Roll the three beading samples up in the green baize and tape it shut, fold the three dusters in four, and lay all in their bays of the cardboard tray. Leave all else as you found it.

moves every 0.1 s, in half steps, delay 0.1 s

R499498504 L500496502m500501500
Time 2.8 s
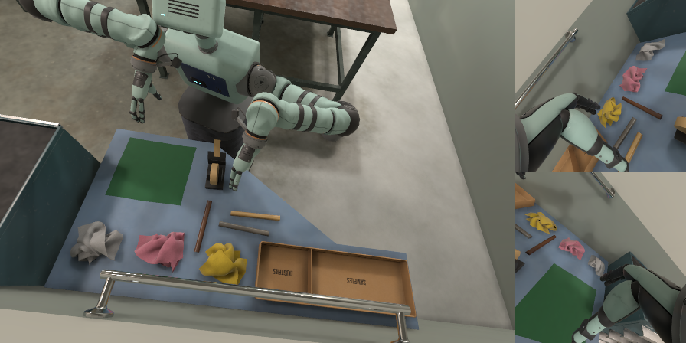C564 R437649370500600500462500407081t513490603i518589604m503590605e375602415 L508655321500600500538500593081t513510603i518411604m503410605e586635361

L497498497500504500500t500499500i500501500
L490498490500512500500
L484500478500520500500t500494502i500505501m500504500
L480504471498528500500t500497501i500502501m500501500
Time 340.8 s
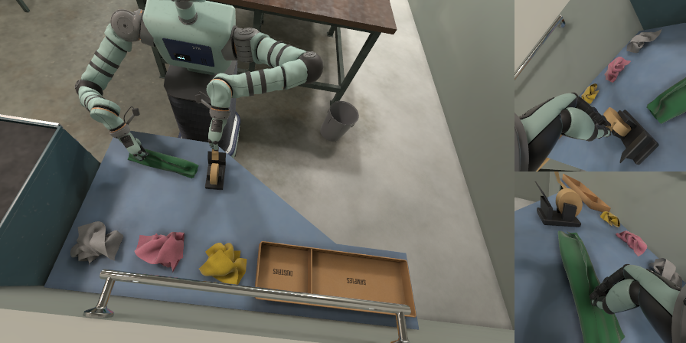C564 R416711364520596518539509408000t512538603i518543605m503542604e353696428 L486679358499600496507504600000t511465605i518458605m504459606e560625404

L500486502
L500488502
hold
hold
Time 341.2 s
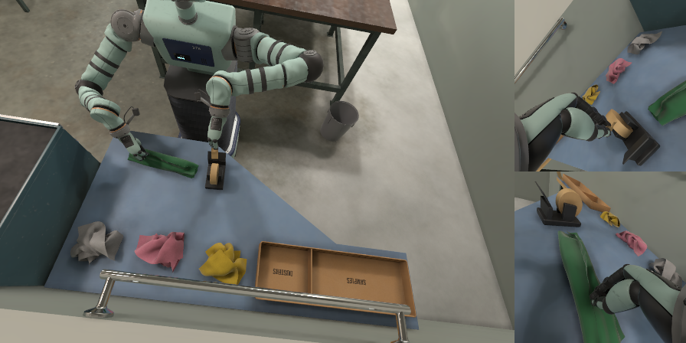C564 R416711364520596518539509408000t512538603i518543605m503542604e353696428 L486677357499600496507504600000t511465605i518458605m504459606e560624404

hold
L488498499
L473498494502502500500
L457500490502504500500
L445502490502504500500
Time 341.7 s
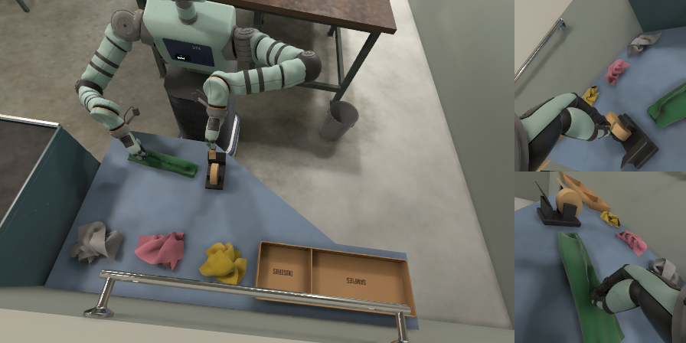C564 R416711364520596518539509408000t512538603i518543605m503542604e353696428 L483677357499600496508504600000t511465605i518458605m504459606e557624402

L437506490502506500500
L432510491500508502500
L426520492499508504500
L422530493499510504500
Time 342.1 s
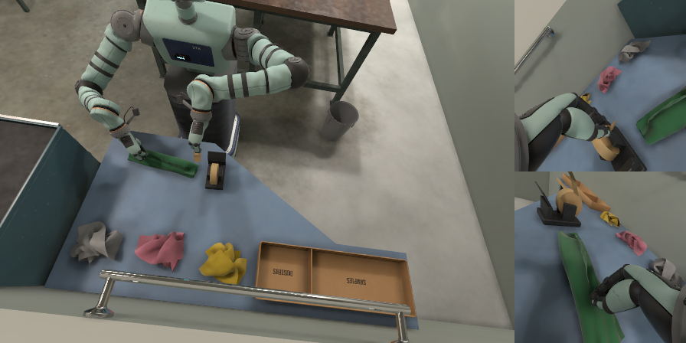C564 R416711364520596518539509408000t512538603i518543605m503542604e353696428 L469679354499600498512502599000t511465605i518458605m504459606e546625394

L423536495499510504500
L425538498499510504500
R500498502 L430536503499508504500
L435534506499508504500
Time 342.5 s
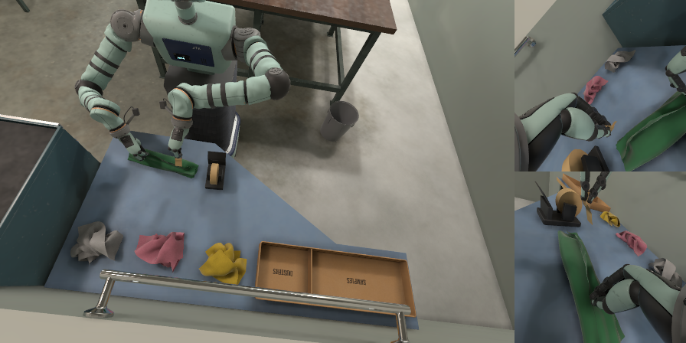C564 R416711364520596518539509408000t512538603i518543605m503542604e353696428 L452687352497600499519502598000t511465605i518458605m504459606e531631387

L441532505499508504500
L450530505499506504500
L464528506499504504500
L476526507
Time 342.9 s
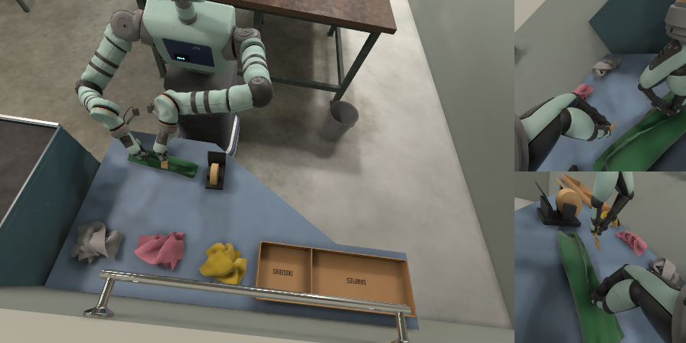C564 R416711364520596518539509408000t512539603i518542605m503542604e353696428 L438695353495600499524502597000t511465605i518458605m504459606e520637384

R502500502 L488518506500502502500
L497510505
hold
hold
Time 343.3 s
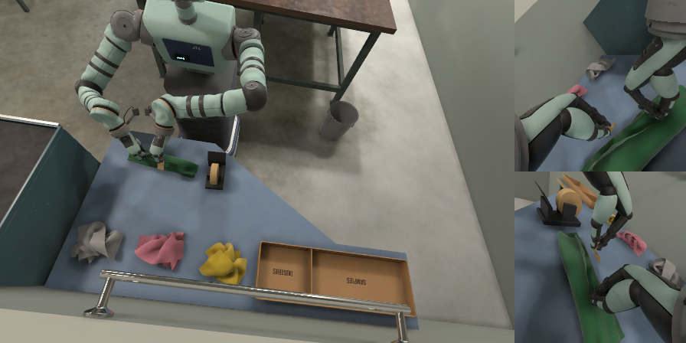C564 R416711364520596518539509408000t512539603i518542605m503542604e353696428 L435700354494600499526502597000t511465605i518458605m504459606e517640383

hold
L503498507
L504500511
R500498502 L503502513
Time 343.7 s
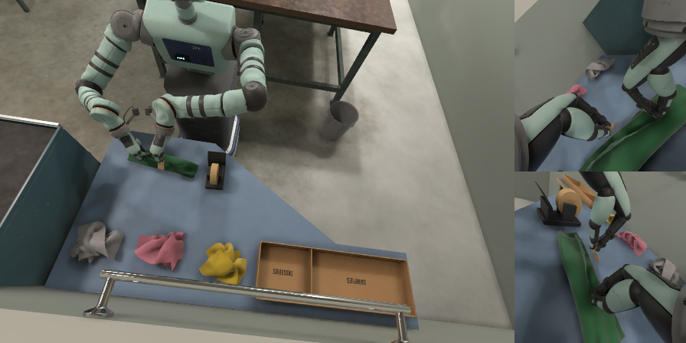C564 R416711364520596518539509408000t512539603i518542605m503542604e353697428 L435700355493600499526503597000t511465605i518458605m504459606e517640383

L505506515
L504506517e502500500
R502500502 L504506517e496498501
L505508515
